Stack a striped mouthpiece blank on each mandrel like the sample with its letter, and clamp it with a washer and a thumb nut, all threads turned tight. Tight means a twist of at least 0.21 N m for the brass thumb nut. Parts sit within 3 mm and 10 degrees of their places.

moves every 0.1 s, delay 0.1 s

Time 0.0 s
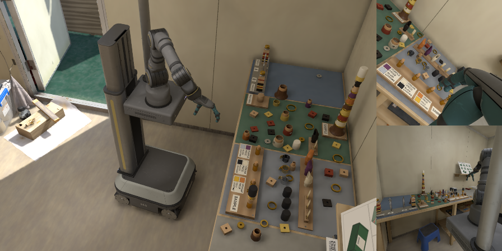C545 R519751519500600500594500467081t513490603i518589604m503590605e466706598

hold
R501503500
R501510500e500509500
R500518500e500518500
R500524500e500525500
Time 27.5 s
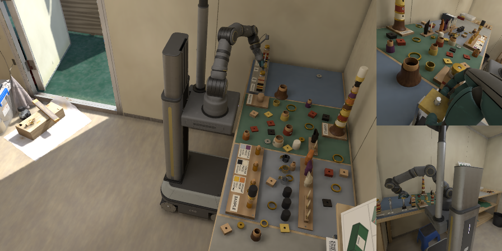C545 R612800681545589498487504401020t514516591i514561591m505537554e550731648

Rt500507498i501493498m500500499
Rt500508498
R501505499500501502500
R501513500500501504500t500507498
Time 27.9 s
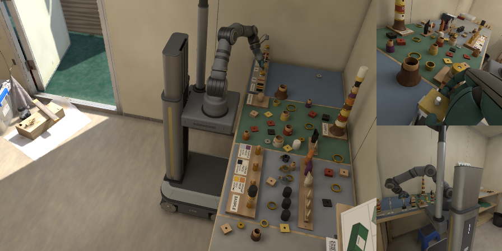C545 R612800681545589498488504401020t514516591i514560591m505538553e550731648

R501529500500501504500
R501542500499501503500t500506498i501494498
R501546499t500503499i501496499
R501541499499500500500t499502499i500498499
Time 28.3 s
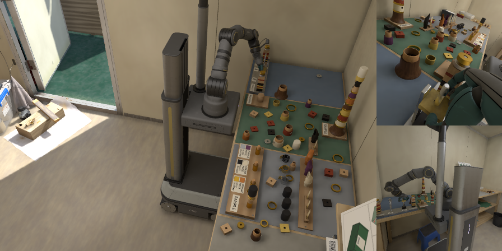C545 R612810681541591497486503401020t514517591i514561591m505538553e552735651

R500529499t500501500i500499500e498515512
R500518499t500499500i500499500e496511510
R500508499t500498500i500501500e496506506
Rt500498500
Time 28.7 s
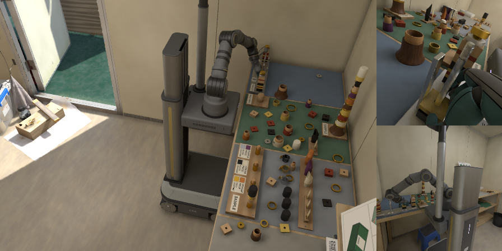C545 R612822681541591496486502401021t514516591i514562592m505538553e552741656

Rt500497500i500502500
Rt500495500i499505500m500500501
Rt499496500m500499504
Rt499498500m500500505
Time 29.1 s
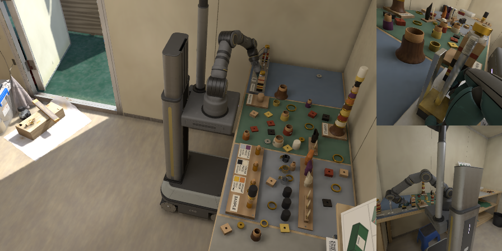C545 R612823681541591496486502401026t514512591i513564592m505538553e552741657

Rm500500505
R500494499m500500505
R500482499m500499504
R500468499
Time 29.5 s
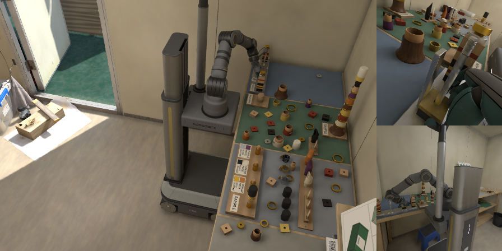C545 R612822681541591496486502401030t513510591i513567592m505537559e552741656

R501456499
R502447497m500500501
R503440493
R506436485
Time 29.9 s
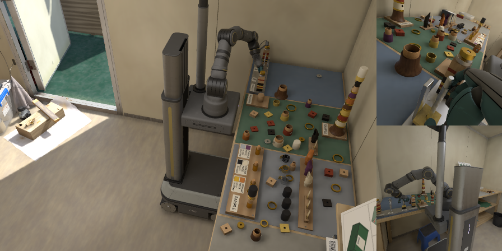C545 R612808681541591496486502401029t513510591i513567592m505536562e550735652

R510437473499500499500
R516444459499501498500
R521455446499501498500
R524466437499501497500
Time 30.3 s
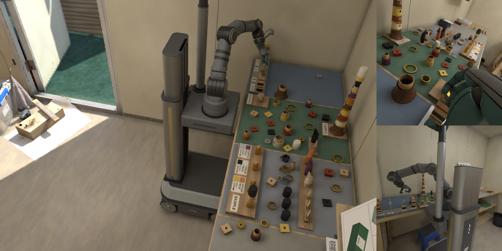C545 R616785673542591496486502401029t513510591i513567592m505537562e548726642

R526477432499501497500
R527486430499501497500
R528493429499501497500
R527499429499500497500
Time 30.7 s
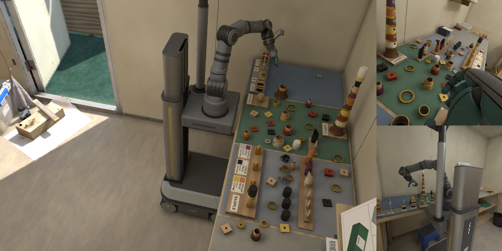C545 R625775649545589495485502401029t513510591i513567592m505537562e547718627

R527503429499500497500
R527506428499500496500
R527508429499501496500
R527510429499501496500
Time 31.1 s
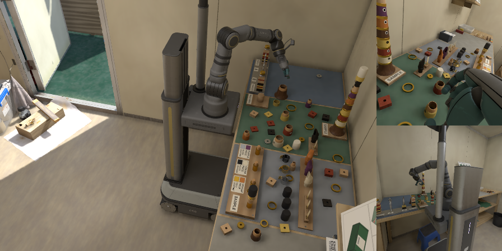C545 R635776623548587494485501401029t513510591i513567592m505537562e547715616

R527512429
R528514430499500497500
R527516430499500496500
R527518431499500496500e524508513
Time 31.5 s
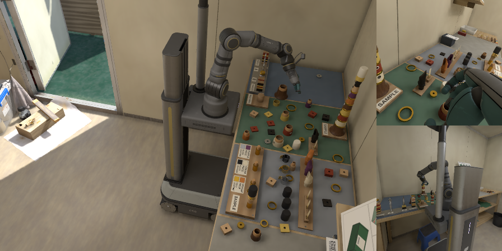C545 R645780597551586493484501401029t513510591i513567592m505537562e549715614

R527519431499501496500
R528519431499501496500
R528521431499500496500
R527522431499500496500
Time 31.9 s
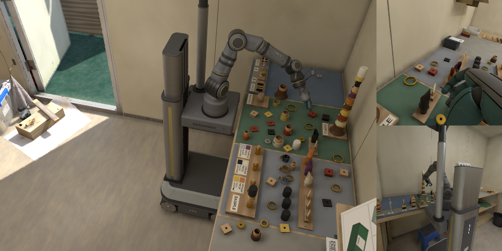C545 R654787571555583491483501401029t513510591i513567592m505537562e560719618

R527524432
R527525432499500497500
R527527432500500496500
R527528433500500496500
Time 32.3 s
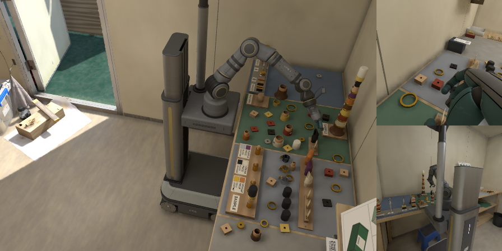C545 R664795546558581490483500401029t513510591i513567592m505537562e577728613

R527529434500501496500
R526531435499501496500
R525533437499500496500
R522533445
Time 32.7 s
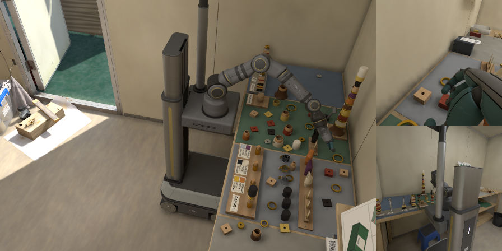C545 R673805522561579489482500402029t513510591i513567592m505537562e589741597

R517530457500500497500
R512523473
R507513487
hold
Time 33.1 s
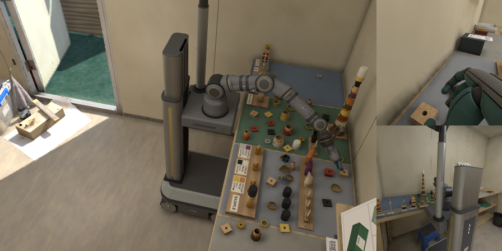C545 R680816505563577489483500402029t513510591i513567592m505537562e594757582

hold
hold
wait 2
R500500502
hold
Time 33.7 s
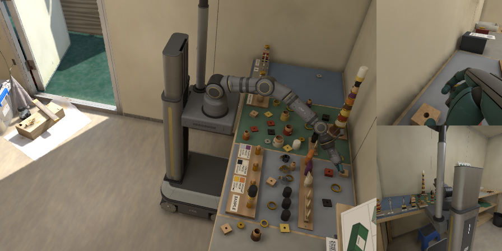C545 R680817504563577489483500402029t513510591i513567592m505537562e594759581

hold
hold
R504511498
R509522496
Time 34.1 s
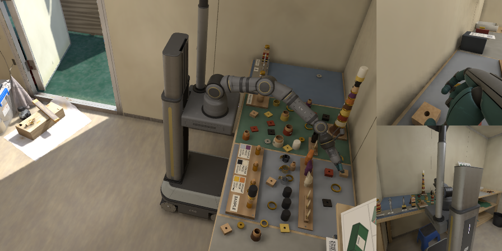C545 R680817504563577489483500402029t513510591i513567592m505537562e594759582

R509528496
R507523497t500503500i500497500
R503514499t501506500i501495500
R501507499i501495500
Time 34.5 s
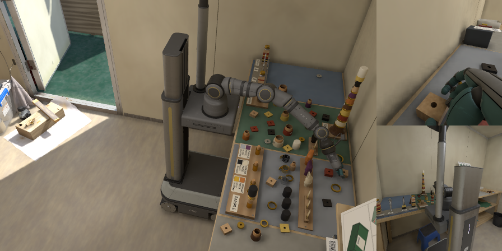C545 R683826503563577489483500402027t513512591i513566592m505537562e596768579

R500502500i501495500
Rt500497500i501495500
Rt500498499i500499499
Rt500502499i500497499m500500499
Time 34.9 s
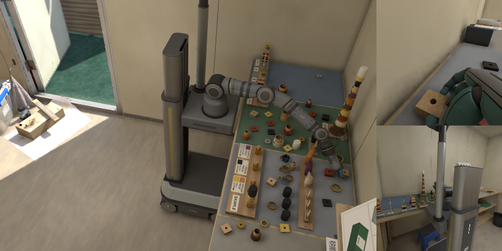C545 R684828503563577489483500402023t514514591i514561592m505537562e596770579

Rt500508498i500495498m500500497
Ri501494498
Rt500507499i501492498m500500497
Rt501507499m500500497
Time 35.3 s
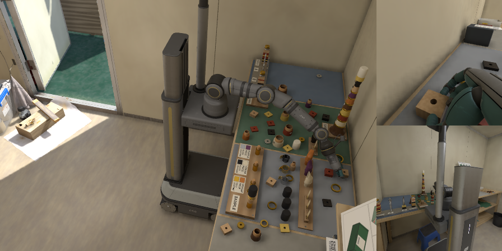C545 R684828503563577489483500402020t513516590i514560591m505537560e596770579

R499499499i501491498
Rm500500497
Rt500507498i501491497
hold
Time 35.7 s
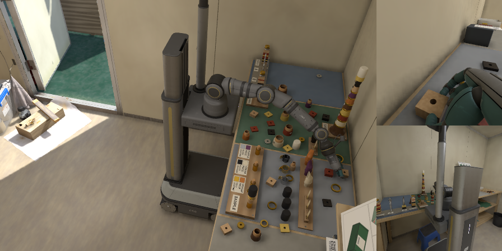C545 R683827503563577489483500402020t514516591i514560592m505537556e596770579

Rm500500498
hold
R500493500
R500482500m500501498
R498469507
R496461518
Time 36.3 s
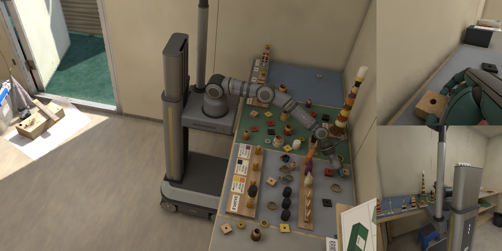C545 R683825503563577489483500402020t514516591i514560592m505537554e596768579

R492459534
R489462549
R486467560501501500500e487450550
R484472566e483456551
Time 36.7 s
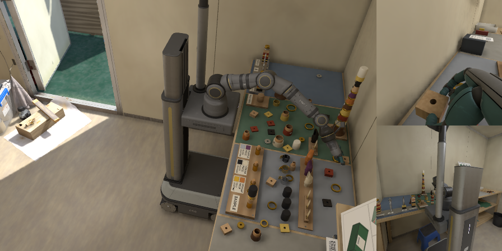C545 R681811513564576489483500401020t514516591i514560592m505538552e594752589

R484477568501500500500
R484480569501500500500
R484482570
R484483570
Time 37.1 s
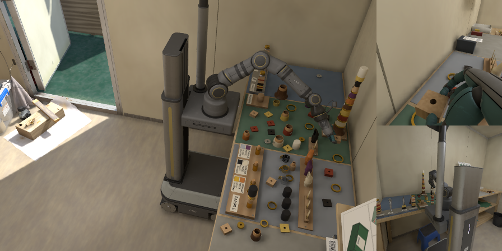C545 R676802538564576490482501402020t514516591i514560592m505538552e587738608

R484484571
R484486571
R484487571501500500500
R484488571
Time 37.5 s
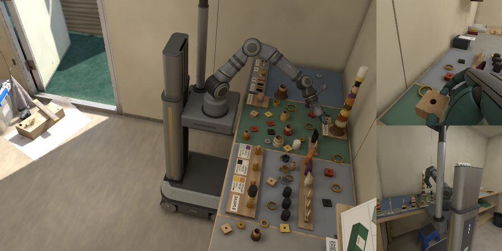C545 R670796564564576490482502402020t514516591i514560592m505538552e577730624

R484488571
R484489571e473492515
R484490571
R484491571
